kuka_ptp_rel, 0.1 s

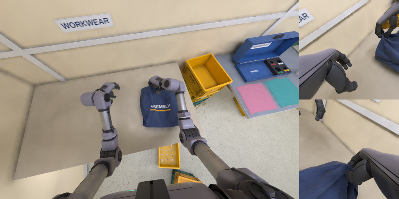R joints 22 0 77 -150 64 146, 592 -66 133, 5 17 -98, 85 52 14, 0, tips 16 48 120, 22 60 126, 5 61 125, -11 54 122, -30 55 109. L joints 13 -3 109 14 -81 -14, 546 197 188, 10 -12 -99, -94 30 -14, 47, tips 15 -16 124, 23 -78 125, 5 -78 125, -14 -78 122, -35 -78 110. Torso joints 627. Base. Camera 216 -6 834, 36 -4 -93, -11 -99 0

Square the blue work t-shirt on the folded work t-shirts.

R: PTP_REL {A1 0.42, A2 -0.41, A3 -1.85, A4 -0.06, A5 -1.30, A6 -0.68}
L: PTP_REL {A1 -0.02, A2 0.05, A3 0.03, A4 0.03, A5 -0.01, A6 0.01}
L: GRIP(46.9)
